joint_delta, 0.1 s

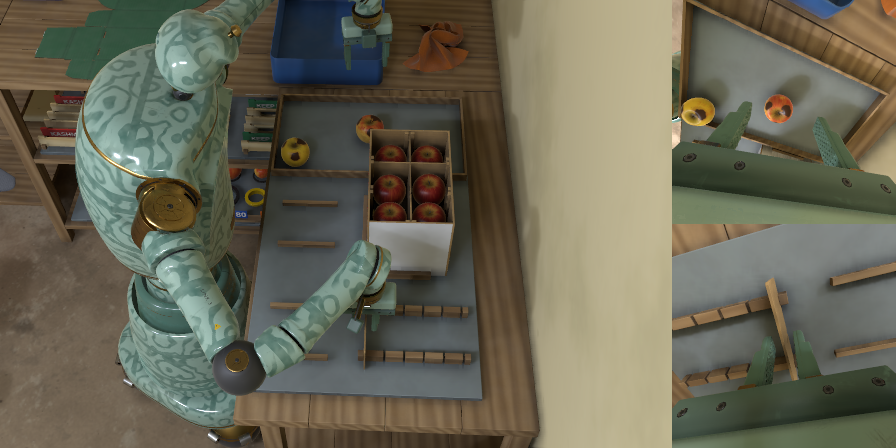R joints 78 60 -65 112 122 -121 0, 474 -302 82, 0 1 -100, -100 0 0, 24. L joints 106 68 -75 112 148 -134 14, 456 344 207, 0 -1 -100, 99 17 0, 76. Torso joints 239. Base. Camera 483 -1120 1454, -5 61 -79, 100 5 -2

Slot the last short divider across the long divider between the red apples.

R501500499502501499503476 B500500500
